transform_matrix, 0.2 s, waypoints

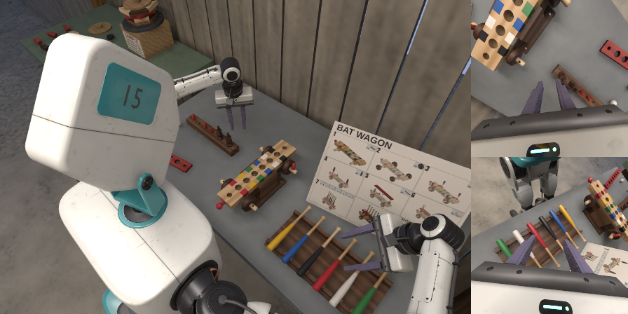R 414 -319 151, -23 53 -82, 70 68 24, 73. L 567 255 152, 3 2 -100, -74 67 -2, 33. Base. Camera 2 -402 987, 41 50 -76, 71 -70 -9
right matrix: -0.680 0.696 -0.232 0.414 0.514 0.677 0.526 -0.319 0.524 0.238 -0.818 0.151; gripper: 0.073
left matrix: -0.666 -0.745 0.035 0.567 -0.745 0.667 0.016 0.255 -0.035 -0.015 -0.999 0.152; gripper: 0.033
base: 0.000 0.000 0.000

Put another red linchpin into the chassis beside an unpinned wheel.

right matrix: -0.680 0.696 -0.232 0.414 0.514 0.678 0.525 -0.319 0.523 0.238 -0.819 0.151
left matrix: -0.764 -0.645 0.033 0.561 -0.645 0.764 0.023 0.308 -0.040 -0.004 -0.999 0.152
